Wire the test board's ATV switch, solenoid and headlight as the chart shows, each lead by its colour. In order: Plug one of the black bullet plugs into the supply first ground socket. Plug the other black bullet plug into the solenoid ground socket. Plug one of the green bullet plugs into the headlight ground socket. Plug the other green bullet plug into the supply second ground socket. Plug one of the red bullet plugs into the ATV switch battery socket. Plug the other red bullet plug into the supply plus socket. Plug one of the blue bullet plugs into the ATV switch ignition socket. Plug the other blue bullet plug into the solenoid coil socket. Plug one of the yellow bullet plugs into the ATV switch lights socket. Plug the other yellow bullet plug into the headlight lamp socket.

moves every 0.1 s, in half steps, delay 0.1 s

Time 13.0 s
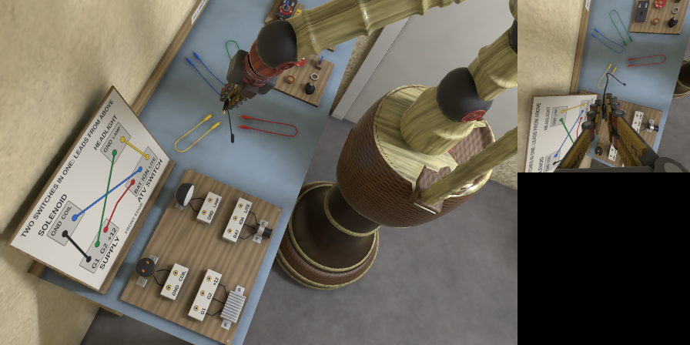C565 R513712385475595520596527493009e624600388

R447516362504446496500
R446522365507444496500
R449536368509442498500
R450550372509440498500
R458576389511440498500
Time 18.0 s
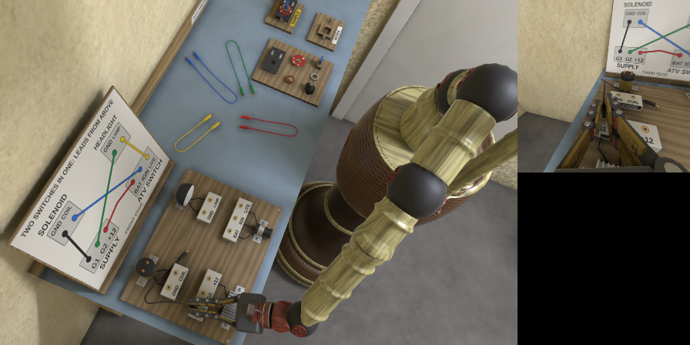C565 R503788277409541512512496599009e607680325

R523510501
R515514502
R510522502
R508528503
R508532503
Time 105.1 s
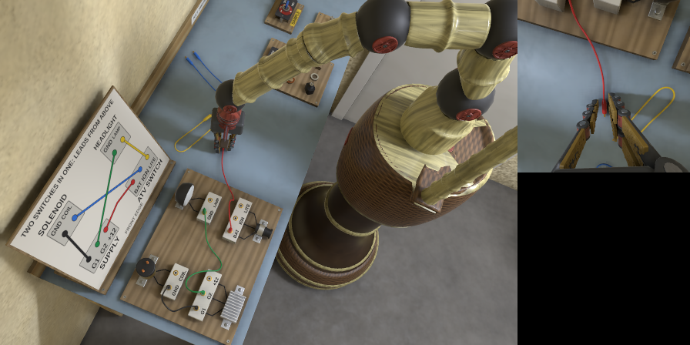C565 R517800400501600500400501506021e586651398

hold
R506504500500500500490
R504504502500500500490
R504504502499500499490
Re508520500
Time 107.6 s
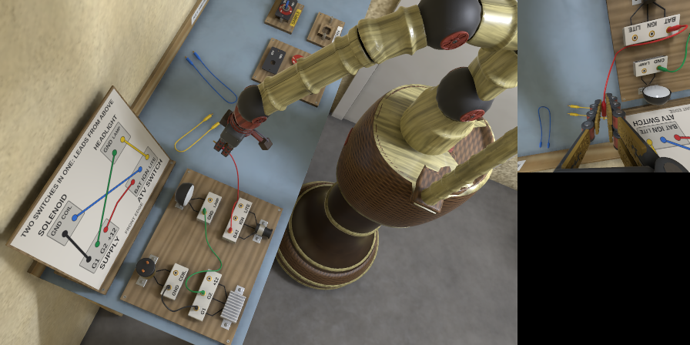C565 R516770384480598509456499410009e608632388

R500458441525408507500
R500462438527408505500
R500468435529408506500
R501472434531410507500
R502478431534410507500
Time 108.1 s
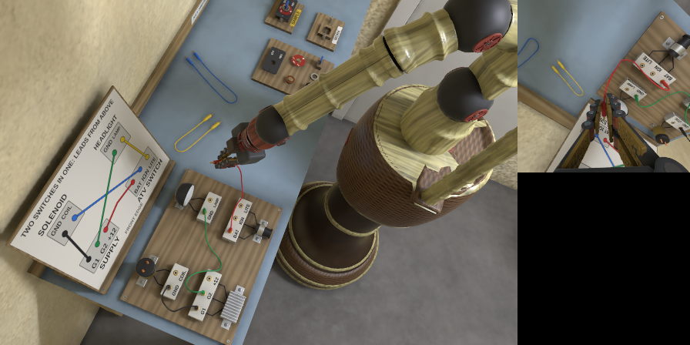C565 R516760368466594511533522408009e615626382

R503482429535410509500
R503486427536412510500
R503490424538414509500
R503496421539414510500
R503500421542414510500
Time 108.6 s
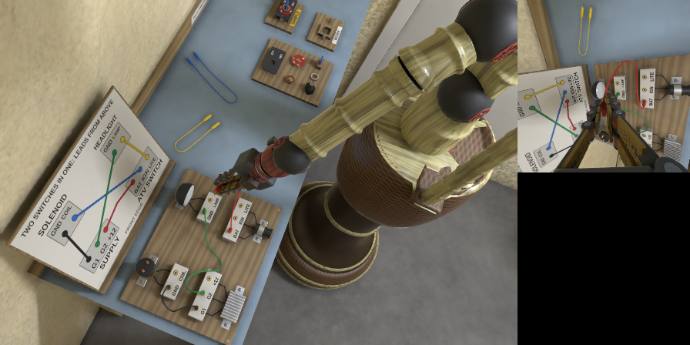C565 R515757349452588509582548468009e619625376

R505504420543416512500
R504508418546418515500
R502512417547418516500
R499518416552420518500
R497524416553424519500
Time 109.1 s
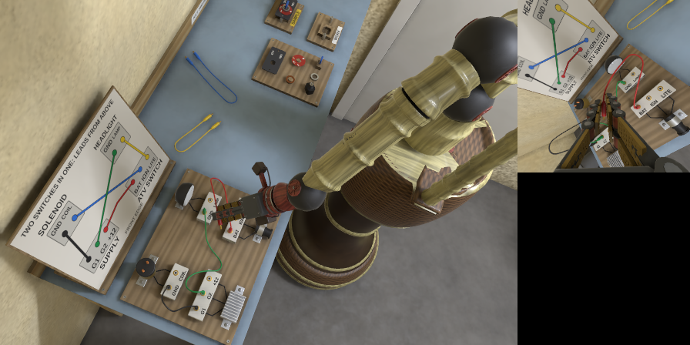C565 R515759328439579503570552549009e620631369

R495534415556426522500
R491546413557430524500
R488560416557436527500e469578431
R485572427551448526500
R483578440541460524500
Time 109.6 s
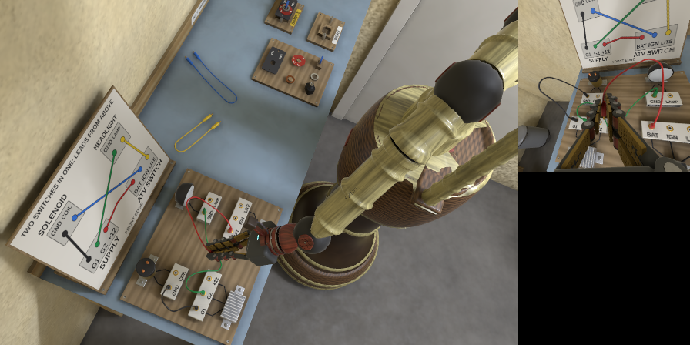C565 R512769306426567498516520597009e615645355

R485560460526476517500
R491544481514488512500
R495520494505494506500
R500512500
R500500500500500503500
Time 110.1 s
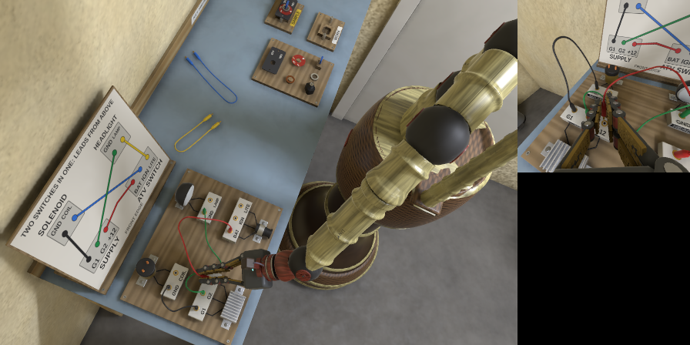C565 R508784296418557497494497600009e610661345

hold
R501498501500500500500
hold
hold
hold
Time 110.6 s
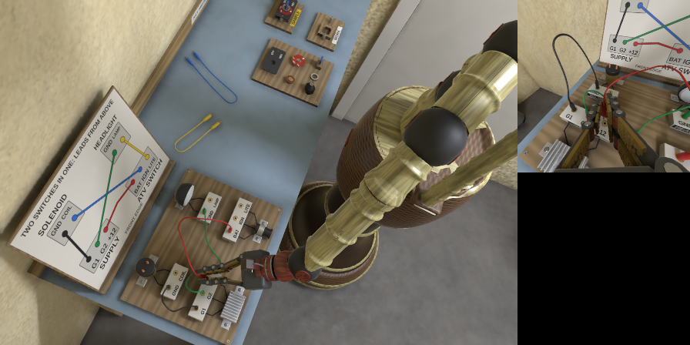C565 R508785296418557496494497600009e610662345

hold
R504496502
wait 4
R506504503
R506512503
R506514503
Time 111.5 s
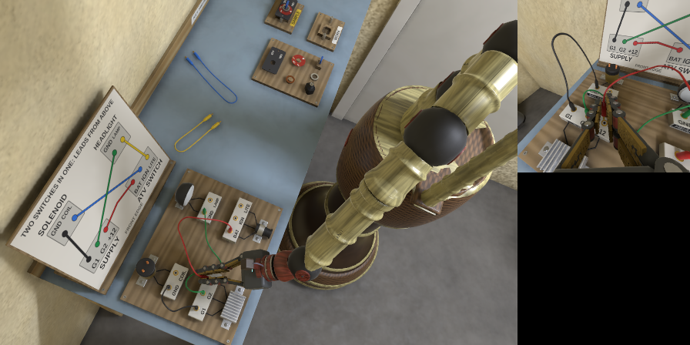C565 R508786296418557497494497600009e610662345

R503508503
R504506502
R506508503
R508506503
R513500502
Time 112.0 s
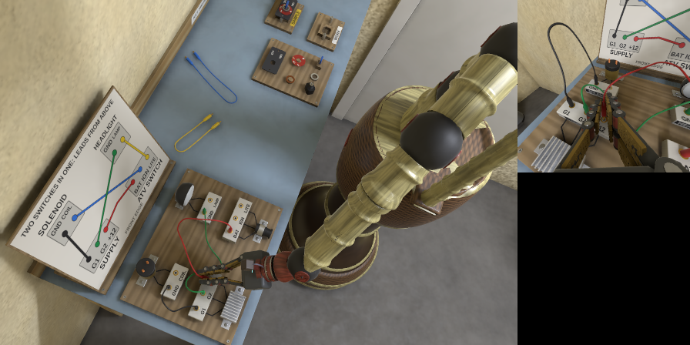C565 R509789296418557497494497600009e609665344

R518498502
R524498502
R525500504e500496492
R524502502
R518504502
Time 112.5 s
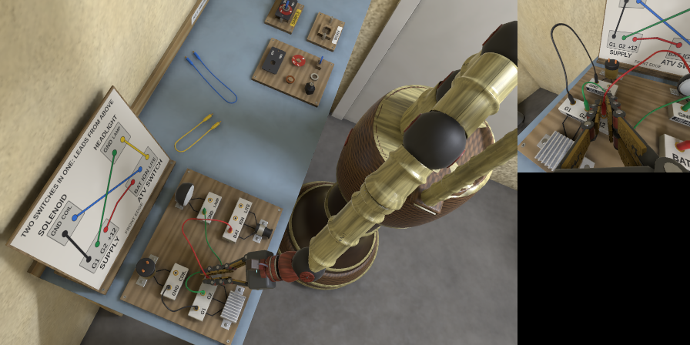C565 R512788296417556496494497600009e611664344

R515508502
R514514503
R513520505
R511524506
R513528505
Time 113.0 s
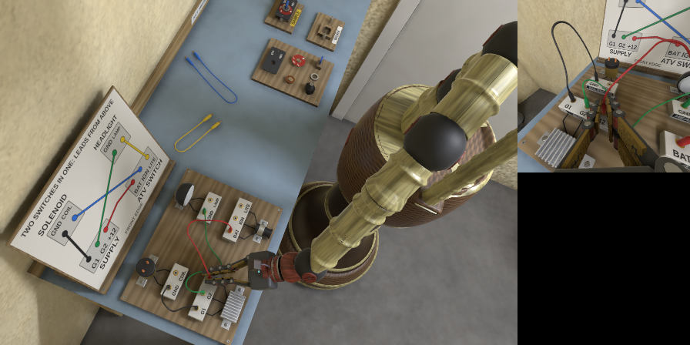C565 R512790296417555497494497600009e611665343

R511524503
hold
hold
hold
hold
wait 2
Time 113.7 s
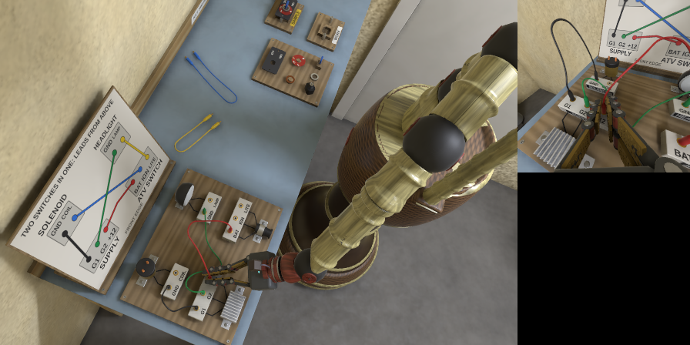C565 R513790296416555497494497600009e610666342

hold
hold
R507510505
R503500503500500494512
R503496503
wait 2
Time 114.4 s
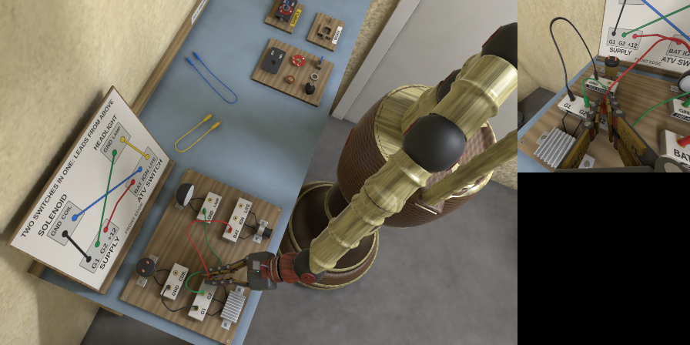C565 R512790296418556497494497600010e610665343

hold
hold
R506494503
R518484502
R534470501
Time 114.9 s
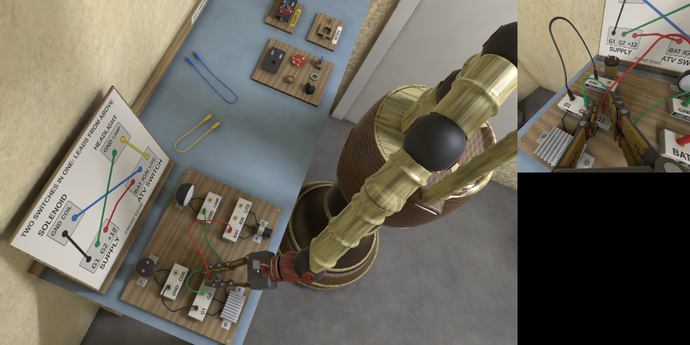C565 R513790297418557497494497600021e610664343

R558448504
R576432506
R582416506500500494500
R578406505502500487500
R566392507501502477500
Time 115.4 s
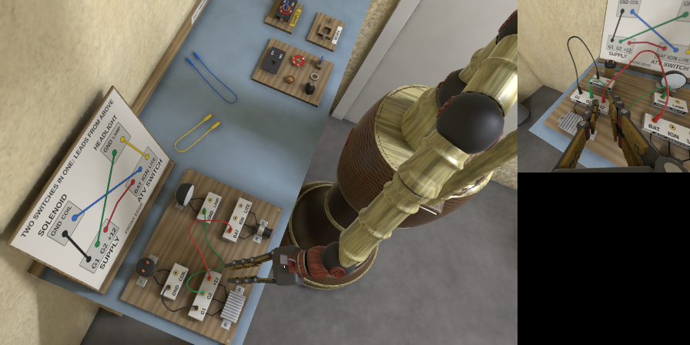C565 R531773297420560496493497600021e623646349

R556386514500504467500
R533396545492516459500
R512420581485530457500
R488456611478544461500
R472484623473552468500
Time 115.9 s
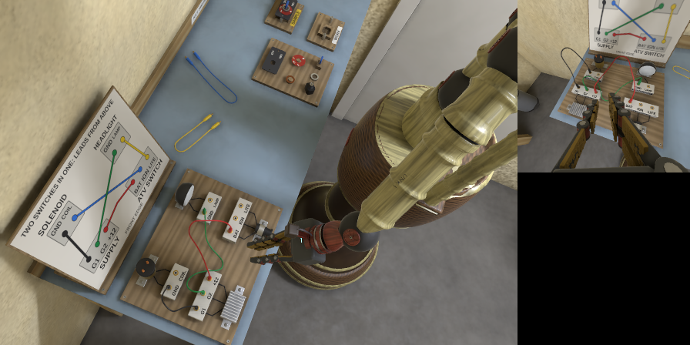C565 R538752309439580500507505600021e627621359

R463500631471560475500
R462502630473566479500
R465504630474570483500
R465506630475574488500
R463508631476576492500
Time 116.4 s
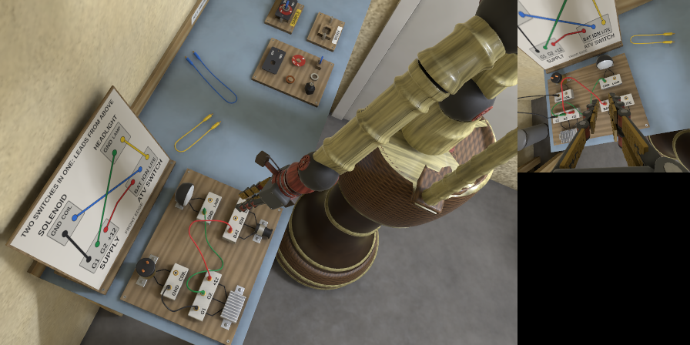C565 R529753341458591505559523578021e618611370

R463508631478578493500
R462508630479582495500
R462508630479584498500
R463510629480586499500
R463510629480586502500
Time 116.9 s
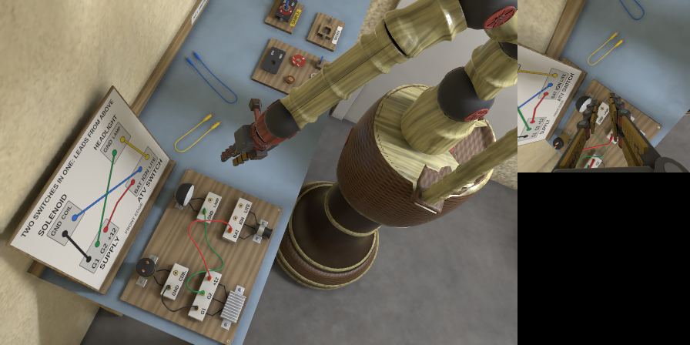C565 R519756374469594511594529516021e609611381

R462510630481588503500
R462512630483588505500
R462512630484588506500
R463516629484588506500
R462518627486588508500
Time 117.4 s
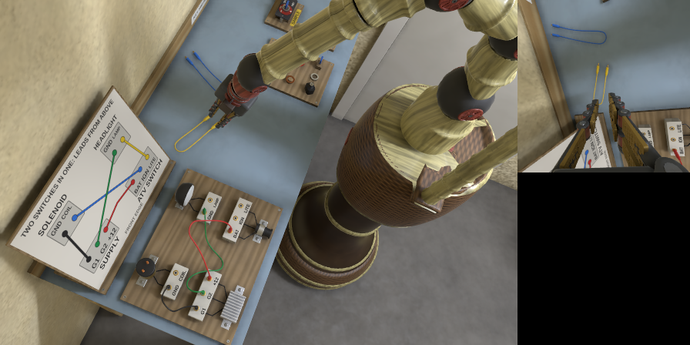C565 R509760406476596515577528442021e599616394

R463520626486588508500
R463524626486586508500
R465528624487586507500
R465534622486584505500
R465538619486582505500
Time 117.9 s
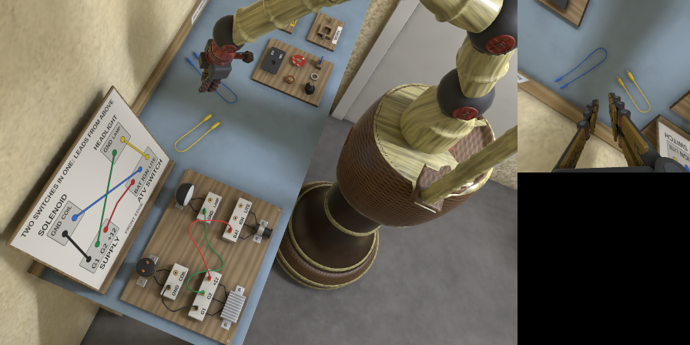C565 R500767438484597516514519403021e588626408

R465544616486580502500
R468550613484578501500
R468558608485574498500
R472564602485568495500
R476568587485558495500
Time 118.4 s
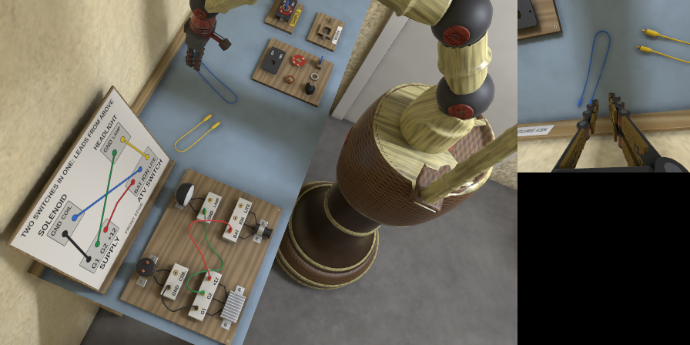C565 R491780466494599509449505414021e575645426

R481566571486548494500
R489550548489534494500
R493530528493520498500
R500510511497508500500
hold
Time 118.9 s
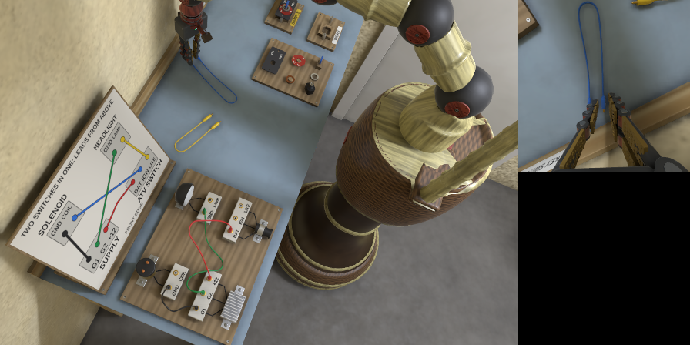C565 R487794480501600499425500434021e567666440

hold
hold
hold
hold
hold
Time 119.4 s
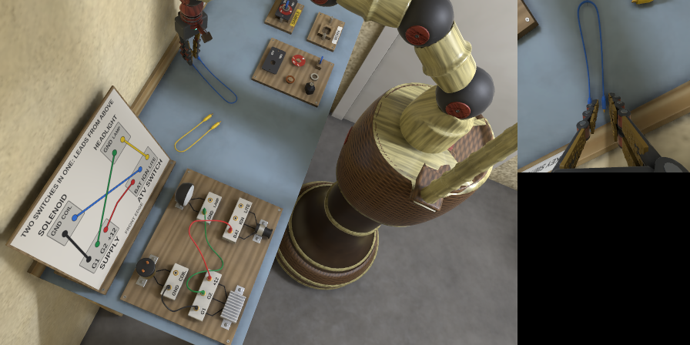C565 R487794480501600499425500434021e567667440

hold
hold
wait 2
R504510499
R506524497
R506534497501500501500
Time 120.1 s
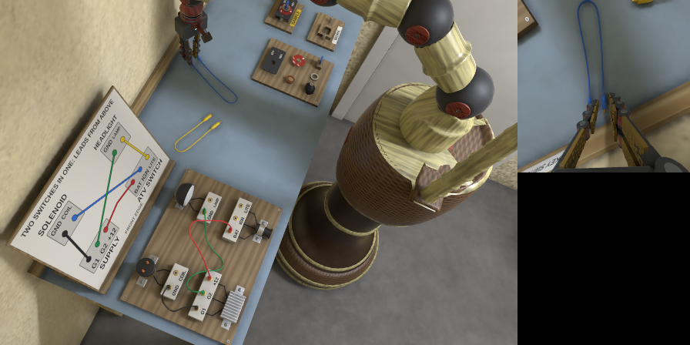C565 R487795480500600499425500434021e567668440

R503532500
R504524499
R504516499
hold
hold
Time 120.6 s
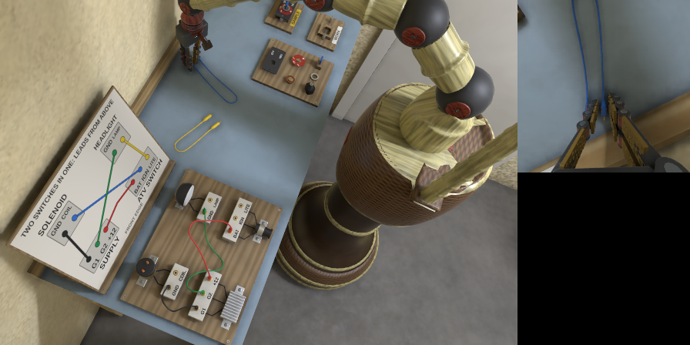C565 R488802480500600500425500434021e566672440

R503504500500500500490
R503504500500500500490
R503504500500500500490
hold
hold
R503504500500500500490
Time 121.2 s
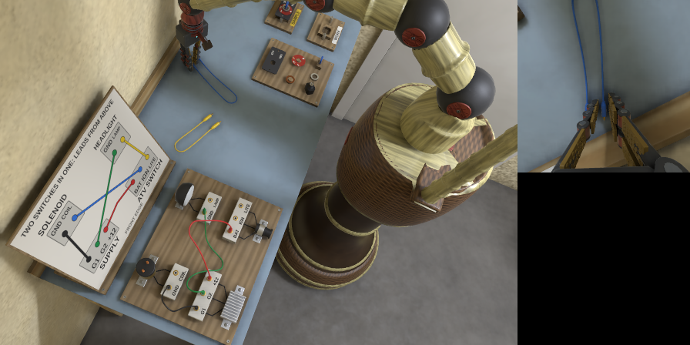C565 R488802480500600500425500434019e566673441

R506504500500500500487
R506502500
hold
hold
hold
hold
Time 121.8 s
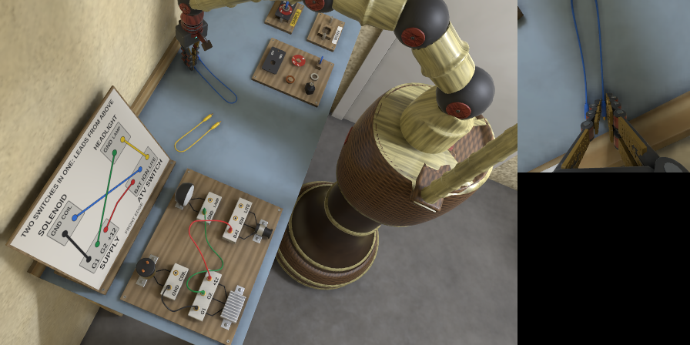C565 R487802480500600500425500434011e566673441

hold
hold
hold
hold
hold
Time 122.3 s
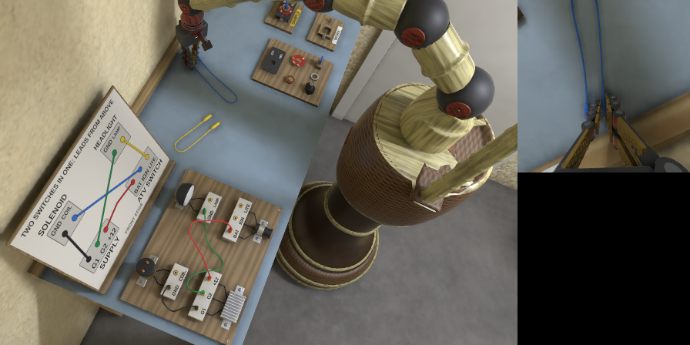C565 R487802480500600500425500434009e566673441

hold
R506482500
R510462493500502500500
R527434473497508503500
R550422446496516504500
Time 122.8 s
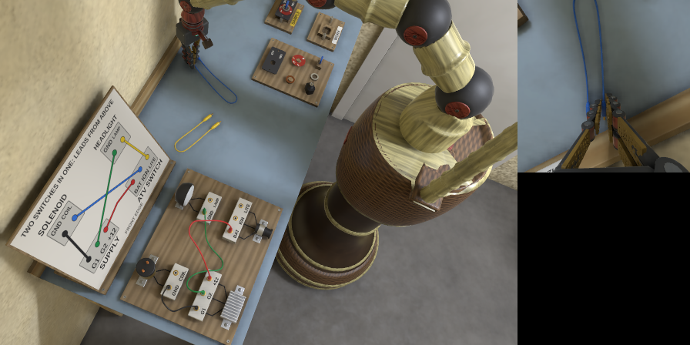C565 R488798479499600500424500435009e567670440

R570424422494522505500
R580434410493526507500
R583442405491528505500
R581444404490528507500
R579446403488528505500
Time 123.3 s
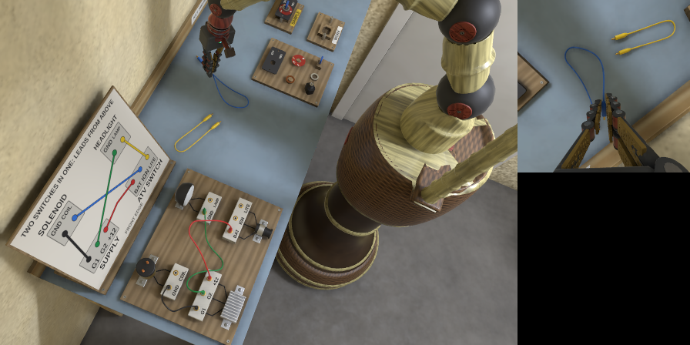C565 R506781458492600496413491452009e580643430

R579446403488528505500e566432453
R579444403488530505500e570438452
R579444400486530505500
R578444399486530505500
R575448399484528506500
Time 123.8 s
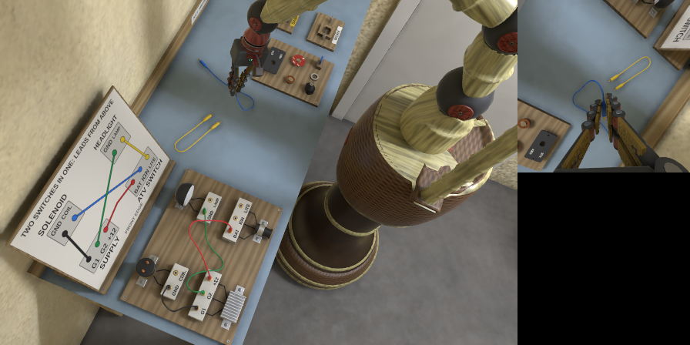C565 R525768433484598490404482477009e599623417

R572450396483528505500
R570450393480530505500
R567452390480530505500
R562454387479530506500
R555460382474532507500
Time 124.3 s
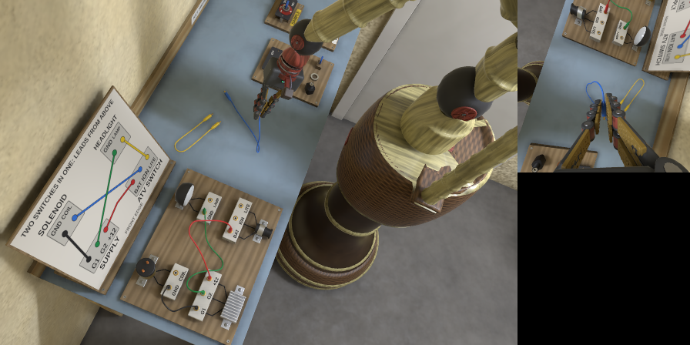C565 R542757406475595483403475505009e621610404

R545466377471532507500
R525476371466532507500
R503488370461530508500
R473512376458526511500
R450532386458522511500
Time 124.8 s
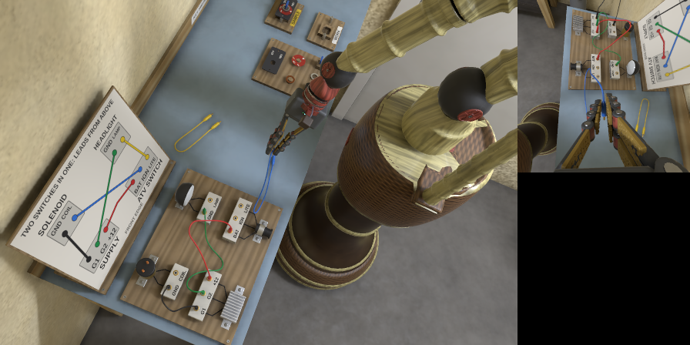C565 R548752374462587468411474538009e639609395

R441548394457518509500
R443558403459514508500
R451566414461512508500
R455572424464510506500
R460576436469506504500e380570482
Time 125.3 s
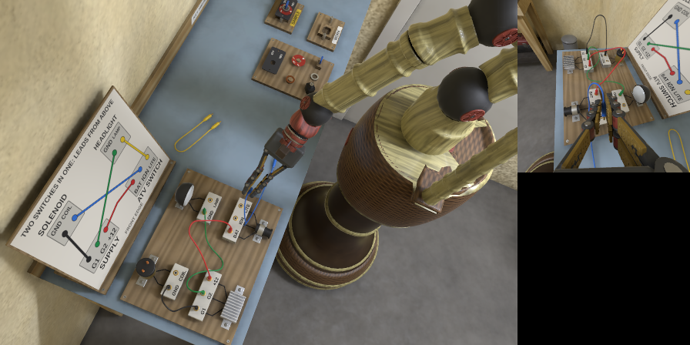C565 R534766350452570448418485556009e632632392

R464578446472504502500
R475566461477502502500e413570488
R487548474483502502500e432554491
R495524486e451528491
R498510491496500501500
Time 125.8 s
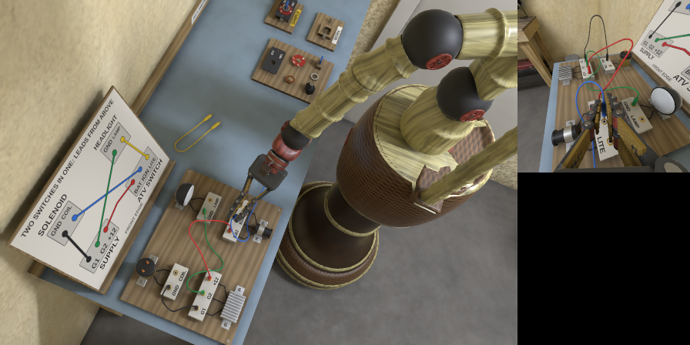C565 R527783339450558436420496560009e608648389

hold
R501500499
Re485504498
hold
R501496501
